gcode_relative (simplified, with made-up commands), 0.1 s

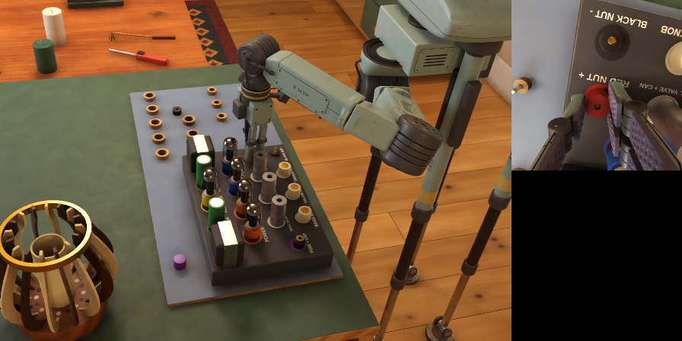R 572 72 87, 0 0 -100, -21 98 0, 22. Base. Camera 881 1125 952, -22 -73 -65, -97 24 6

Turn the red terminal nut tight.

G91 G1 X-0.1 Y-0.4 Z-0.1 A0.0 B0.0 C-10.8 S11.2
